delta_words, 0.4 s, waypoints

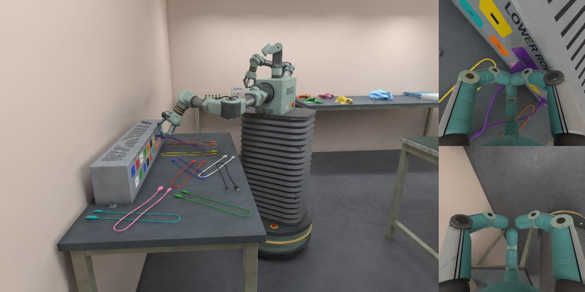R 230 217 2318, -23 93 29, 58 37 -73, 13, tips 0 -14 133, 12 7 133, -12 7 133. L -311 380 1422, -58 81 -5, -81 -58 8, 0, tips 0 5 132, 7 -4 133, -6 -5 133. Base. Camera 487, 0 30 95, 100 2 0

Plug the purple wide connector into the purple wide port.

R left 2 near 1 tipaway 0 open 1t500500500i500500500m500500500 L right 6 near 1 tipleft 1 open 12t500489488i477513479m523514479 B500500500
